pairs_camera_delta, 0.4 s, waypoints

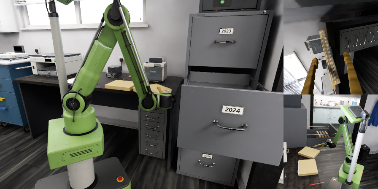R 123 7 1206, -4 -12 99, 1 99 12, 90. Camera 1171, 0 -95 -32

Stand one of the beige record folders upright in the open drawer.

position x=-31 y=-20 z=+54 rotation rx=+0.3 ry=-3.1 rz=-1.0
